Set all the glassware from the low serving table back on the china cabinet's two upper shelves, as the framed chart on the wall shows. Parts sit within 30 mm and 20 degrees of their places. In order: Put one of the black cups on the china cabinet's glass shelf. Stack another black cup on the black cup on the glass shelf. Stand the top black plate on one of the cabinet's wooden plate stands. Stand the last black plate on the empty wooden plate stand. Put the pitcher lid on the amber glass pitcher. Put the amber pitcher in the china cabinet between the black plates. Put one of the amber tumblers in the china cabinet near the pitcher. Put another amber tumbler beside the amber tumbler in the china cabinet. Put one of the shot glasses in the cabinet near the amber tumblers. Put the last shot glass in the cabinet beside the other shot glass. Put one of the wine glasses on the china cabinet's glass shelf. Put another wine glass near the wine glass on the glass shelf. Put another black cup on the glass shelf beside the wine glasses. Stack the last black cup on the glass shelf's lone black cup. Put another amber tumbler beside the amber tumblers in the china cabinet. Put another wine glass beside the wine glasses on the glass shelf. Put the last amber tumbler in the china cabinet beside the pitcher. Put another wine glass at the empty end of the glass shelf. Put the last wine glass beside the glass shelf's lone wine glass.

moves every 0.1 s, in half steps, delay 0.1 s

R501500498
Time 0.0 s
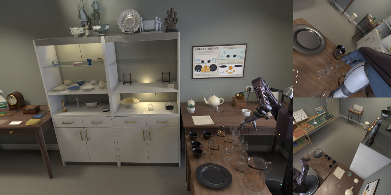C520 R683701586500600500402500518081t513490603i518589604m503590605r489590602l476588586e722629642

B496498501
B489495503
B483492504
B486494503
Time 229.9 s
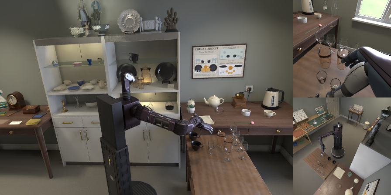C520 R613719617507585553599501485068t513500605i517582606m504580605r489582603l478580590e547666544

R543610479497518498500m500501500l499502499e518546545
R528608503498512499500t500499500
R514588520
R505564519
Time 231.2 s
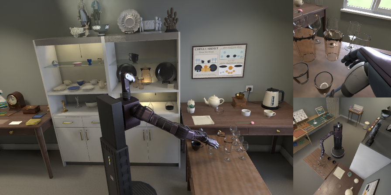C520 R624751614515585551596500472073t513497605i517582605m504582605r489582603l477580590e550682558

R508554533508500498500t500504500i500495500m500495500r500496500l499494502
R508550530
R506542529t500504500i500495500m500495500l500495501
R506534525t500504500i500495500m500495500r500496500l500497500
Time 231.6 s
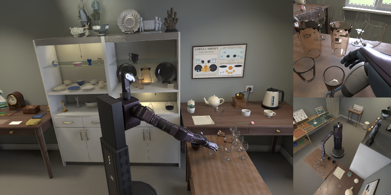C520 R626761620515582555596500473065t513500605i517577605m504578605r489579603l477572593e550690568

R504528521t500504500i500495500m500495500r500496500l500499499
R502516513t500504500i500495500m500495500r500496500l499501499
R499504506501500498500t500504500i500495500m500495500r500496500l499502498
Rt500504500i500495500m500495500r500496500
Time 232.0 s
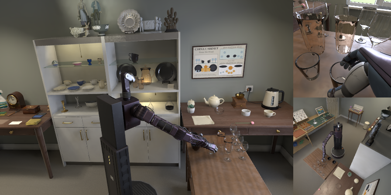C520 R627766624516582555596500473055t513504605i517572605m504572605r489575603l478568593e550695576

Rt500504500i500495500m500495500r500496500
Rt500504500i500495500m500495500r500495500l499506499
Rt500504500i500495500m500495500r500495500
Rt500504500i500495500m500495500r500495500l500504500
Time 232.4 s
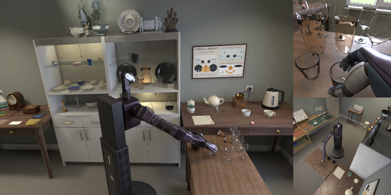C520 R627766624516582555596500473045t513509605i517566605m504566605r489570603l477573592e549695576

Rt500504500i500495500m500495500r500495500
Rt500499500i500495500m500499500r500495500
Rt500504500i500499500m500499500r500492500l500499500
Rt501512498i500496499m500498499
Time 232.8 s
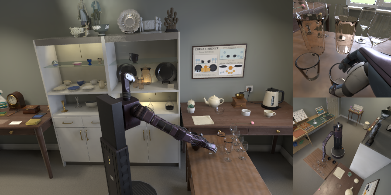C520 R627766624516582555596500473041t513509605i517561605m504563606r489563603l477575592e549695576

Rt501520497i500494499m500496499l500499500
Ri500492498m500495498l500499500
R497484501t500518497i500489498m500492498r500496499l500498500
R497460501
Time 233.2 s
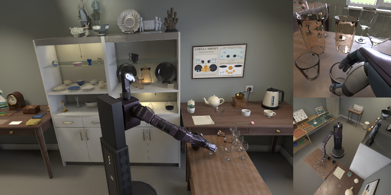C520 R627766624516582555596500473038t513513604i517562605m504564605r489559603l477574592e549695576

R500424500e516448456
R500396500t500519496l500499500
R498378499
R496374500
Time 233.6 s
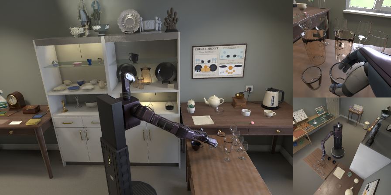C520 R628751624516582555596500472037t513512605i517561605m503563605r489558602l477572592e552687568

R494370503l500498500
R489370510499496502500
R471376525500490500500e502442469
R446386549500484500500e499452474
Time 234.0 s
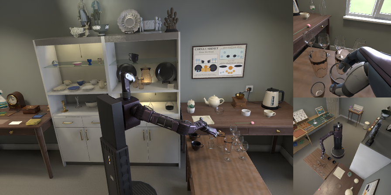C520 R626726625515582555596500473037t513512604i517561605m503563605r489558602l477570592e553674559

R423402568500476500500r501497499l500498500e503460488
R413410581500472500500e504472498
R407416587502470501500e508474510
R407416591502468501500e510482518
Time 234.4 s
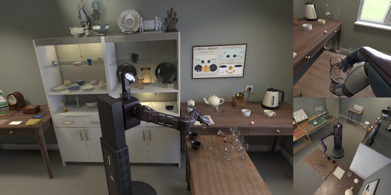C520 R611707638507582557599499488037t513512604i518561605m503563605r490558602l477568592e553666556

R409418591499468502500l500498500e515482530
R408416592500468500500e518480541
R408418592500470500500e521474552
R408418590500470500500e520470556
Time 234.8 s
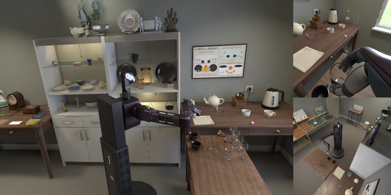C520 R593691656495582557600500509037t513512604i518561605m503563605r490558602l477566592e556662561

R405418586500470500500t499519497l500498500
R401420581500470500500
R403426575500472500500
R404430569500474500500
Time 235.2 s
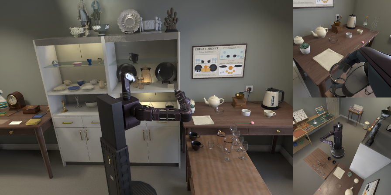C520 R574675672484582554596500529037t513512605i518561605m503563605r490558602l477565592e560656573

R418442556502478501500r500498499l500498500e504460553
R436458541502484501500e499454537
R461474523500490500500e499468518
R482486510e499484509
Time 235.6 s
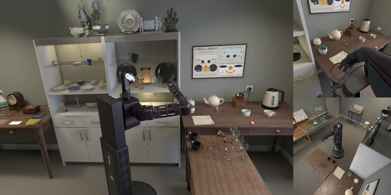C520 R559665682476582552591500541037t512512605i518561605m503563605r489558602l477563592e561649585

Rr500498500l500498500
hold
hold
hold
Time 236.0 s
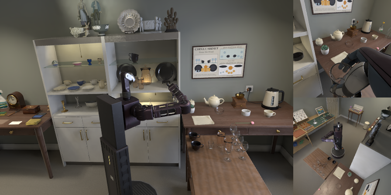C520 R558664683476582552590500543037t512512605i518561605m503563605r489558602l477561592e561647586

B500505506
B499514518
B498525531
B497534542
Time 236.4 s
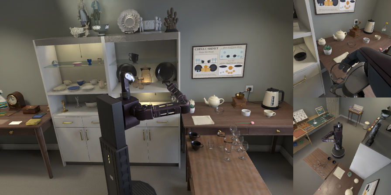C520 R554664689474582551589500546037t512512605i518561605m503563605r489558602l477561592e560647591

B496543553
B495549562
B494555570
R494498499500500500500t501519497l500499500 B493559575
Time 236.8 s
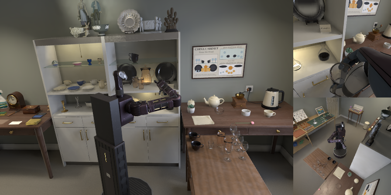C520 R526664720466582546580500560037t512512605i518561605m503563605r489558602l477561592e549647621

B492561577
B492562578
B492560576
B493557573
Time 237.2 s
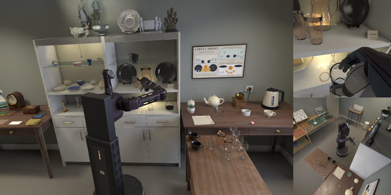C520 R479664753456582537565500576037t512512605i518561605m503563605r489558602l476560592e525647661

B494553567
R499498497 B495546558
B496538548
B498529537
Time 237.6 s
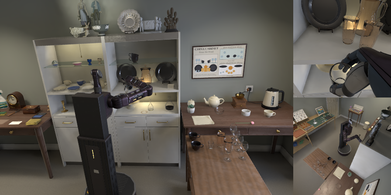C520 R435664772450582528549500587037t512512605i518561605m503563605r489558602l476560592e497647691

R505498496 B499520526
B499510513
hold
hold
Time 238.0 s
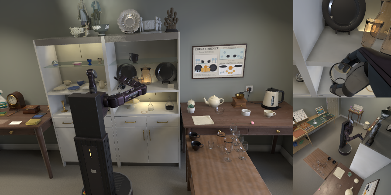C520 R420664776449582524543500590037t512512605i518561605m503563605r489558602l476560592e484647702

hold
hold
hold
hold
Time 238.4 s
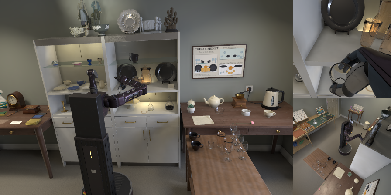C520 R421664776448582525543500590037t512512605i518561605m503563605r489558602l476560592e484647702

hold
R493498524
R485500556
R477502593
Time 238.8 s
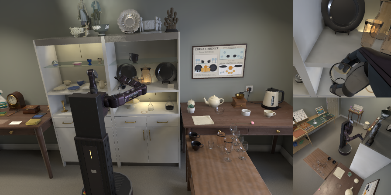C520 R420664779448582525543500590037t512512605i518561605m503563605r489558602l476560592e483647703

R473502616501500498500
R471502629
R470502633e400494576
R472502627t502519497i499490498l500499500e389492569
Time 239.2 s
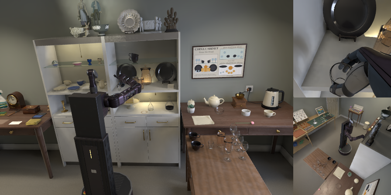C520 R415665802449582524543500590037t512512605i518561605m503563605r489558602l476560592e470647716

R475504609e392494557
R483516569
R492526533
R498522508
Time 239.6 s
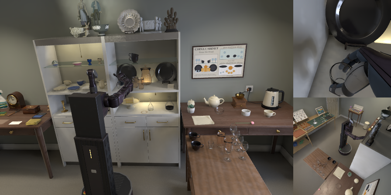C520 R411667821449582524543500590037t514512605i517561605m503563605r489558602l476559592e450646727

R499508502501500498500t500519496l501499500
R498500499501500498500
hold
hold
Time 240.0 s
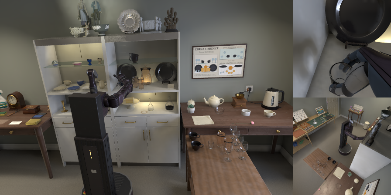C520 R411669821449583525543499590037t514512605i517561605m503562605r489558602l477558592e449648728

Rt499510499i500495499m500497499r500499500
R497498498t500500501i500500501m500500501r500500501
Rt500498500i500502500m500502500r500502500l500503500
Rt500496500i500504500m500504500r500505500l500505500
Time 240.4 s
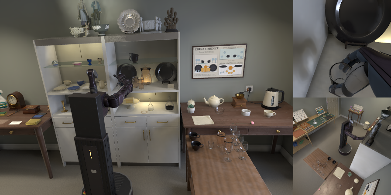C520 R412669821449583525543499590040t514510605i517562606m503563606r489558603l477558592e449648728

Rt500491499i500512499m500511499r500516499l500514500
R499496497t499488499i500515499m500514499r500516500l500518499
R515482490t499493500i501512500m500511500r500513500
R532468482i501505500m500505500r500507500
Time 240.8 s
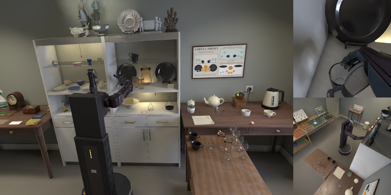C520 R412669821449583525543499590061t514501604i517575605m503575605r489573603l477575591e449648728

R547454467t499501500l500502499
R556448452
R554458425t500501500
R545472399e601494432
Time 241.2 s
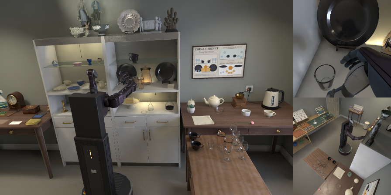C520 R422660814449582525543499590064t513501604i518577605m503578605r489578602l478577591e458645723

R535486377e603498419
R529494368e596502412
R523500374e579506417
R518502390e564506424
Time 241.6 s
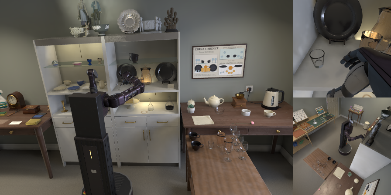C520 R429657791449582526544498590064t513501605i518577605m503578605r489578602l478576591e478645709

R512502417
R508500440
R503500467
R498500487
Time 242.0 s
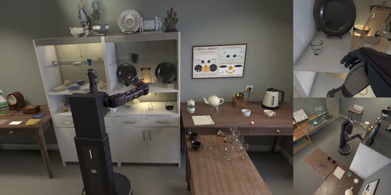C520 R432658775449582526543499590064t513501605i518577605m503578605r489578602l478576591e487645696

hold
hold
hold
B501498497
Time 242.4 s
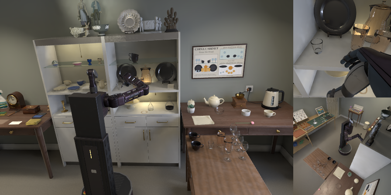C520 R432658775449582525543499590064t513501605i518577605m503578605r489578602l478576591e488645695

B502491490
B505482479
B507473468
B509464457
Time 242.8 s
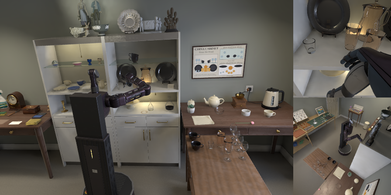C520 R442658772451583527547499588064t513501605i518577605m503578605r489578602l478576591e493646692

B511456448
B513450441
B513444435
B513440430
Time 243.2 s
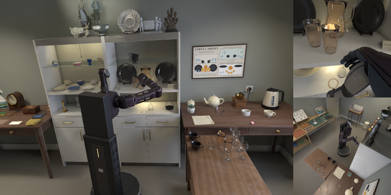C520 R482658761455583534560499580064t513501605i518577605m503578605r489578602l478576591e517646675

B514438428
B514438426
B514438427
B513441431
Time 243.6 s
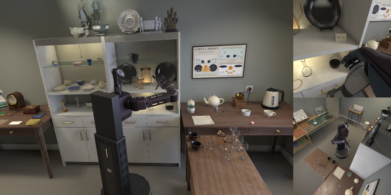C520 R531658734463582543576500565064t513501605i518577605m503578605r489578602l478576591e546646643

B513445435
B512451442
B510458450
B508466459
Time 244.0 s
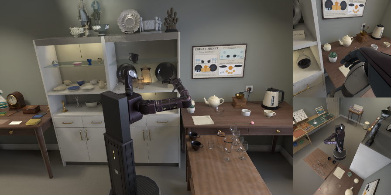C520 R568658704472582549587499550064t513501605i518577605m503578605r489578602l478576591e566645611

B507475470
B505484481
hold
hold
